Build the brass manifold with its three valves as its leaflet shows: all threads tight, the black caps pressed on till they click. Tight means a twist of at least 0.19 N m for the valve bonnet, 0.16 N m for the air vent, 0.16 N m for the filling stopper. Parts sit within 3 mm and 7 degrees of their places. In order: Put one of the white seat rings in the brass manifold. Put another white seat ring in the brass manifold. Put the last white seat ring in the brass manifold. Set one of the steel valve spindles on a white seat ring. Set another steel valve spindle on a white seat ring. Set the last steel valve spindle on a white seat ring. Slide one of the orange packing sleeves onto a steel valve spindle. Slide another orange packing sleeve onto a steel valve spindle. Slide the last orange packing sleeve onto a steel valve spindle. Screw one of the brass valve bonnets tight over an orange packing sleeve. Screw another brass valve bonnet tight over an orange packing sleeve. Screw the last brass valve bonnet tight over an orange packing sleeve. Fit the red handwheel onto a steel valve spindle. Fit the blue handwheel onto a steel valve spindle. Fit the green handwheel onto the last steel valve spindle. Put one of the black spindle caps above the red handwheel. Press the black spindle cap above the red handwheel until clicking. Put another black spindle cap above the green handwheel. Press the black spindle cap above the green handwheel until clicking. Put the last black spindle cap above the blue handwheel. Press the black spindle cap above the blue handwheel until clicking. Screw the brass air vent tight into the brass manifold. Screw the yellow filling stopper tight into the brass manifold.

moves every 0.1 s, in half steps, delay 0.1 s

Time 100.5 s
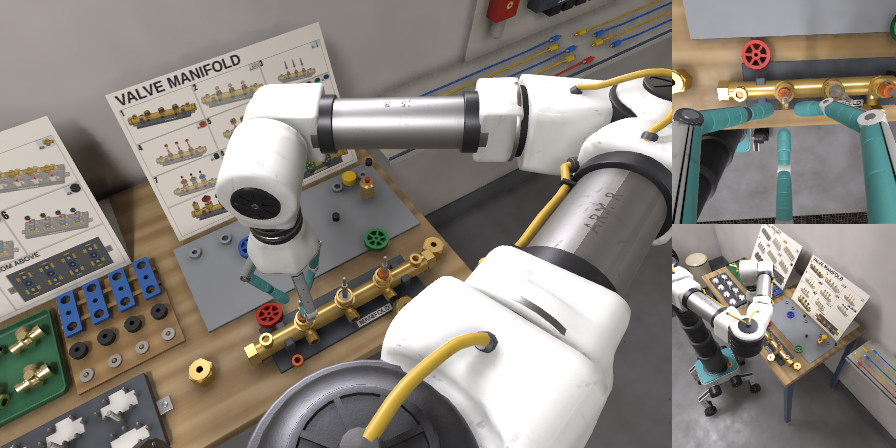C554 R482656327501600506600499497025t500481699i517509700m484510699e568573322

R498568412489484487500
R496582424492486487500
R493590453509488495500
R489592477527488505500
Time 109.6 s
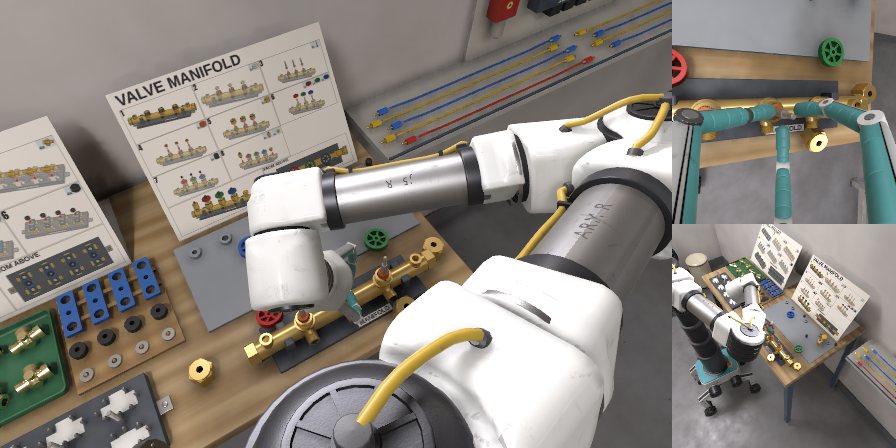C554 R499666338519589541598479499020t500483698i516509700m487506698e569578320

R530412521469498513500t500502501
R557444538460496523500i497498499m503499500
R581476555453496527500t500506498i492495497m508496497
R590502566447498528500t500501500i499499500m501500500
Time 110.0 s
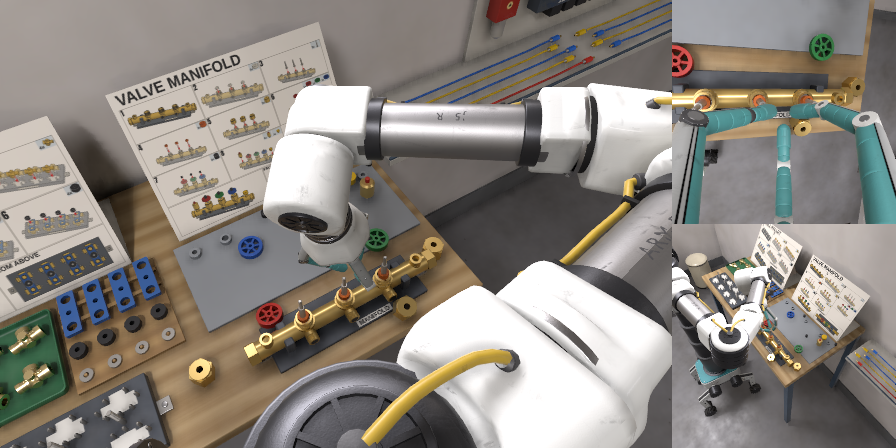C554 R504654341513596524599486503014t500485699i511506699m489506699e578569311

R577518560455498525500t500500501i502502501m497502501
R551530543
R527528521487498510500
R511518505
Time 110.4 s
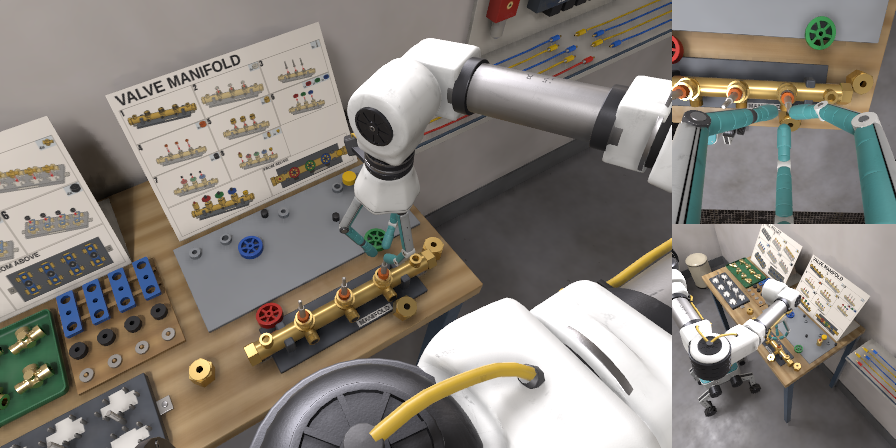C554 R515657349500600501600499506014t500486700i511507699m488507699e586566299

R502508498
hold
hold
hold
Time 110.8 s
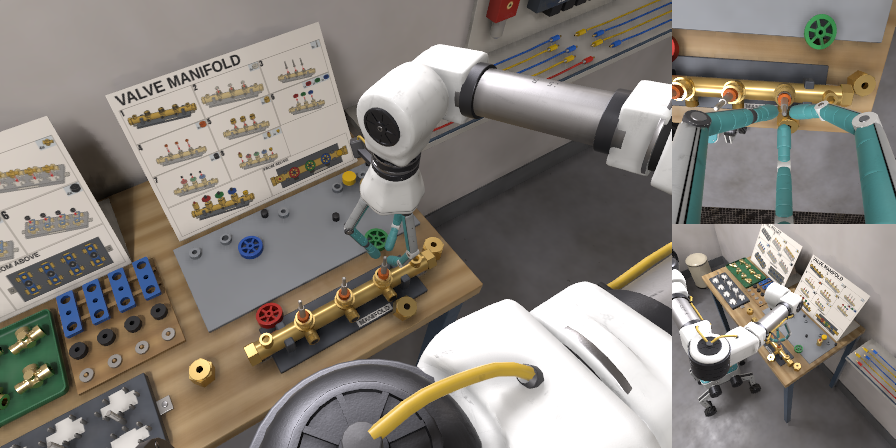C554 R516659349500600500600500506014t500486700i511507699m488507699e586566299

R498514498
R498530498
R498552498
R500564498
R500558498
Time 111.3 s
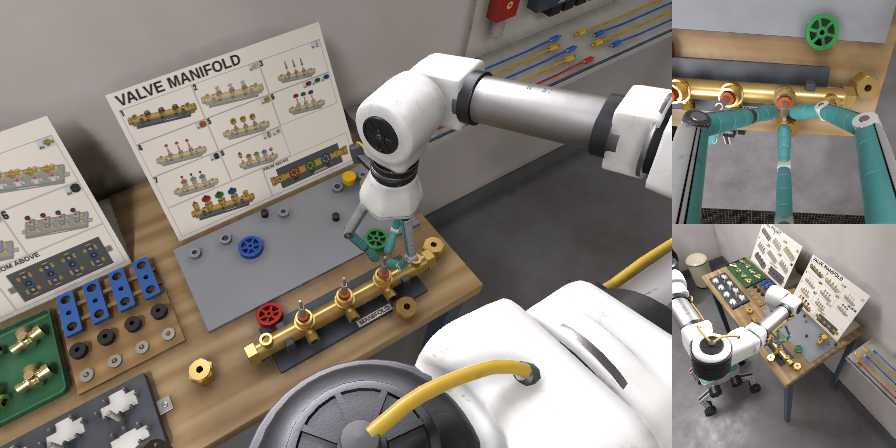C554 R515663349500600500600500506014t500486700i511507699m488507699e585567300

R500546498
R498532498
R498522496
hold
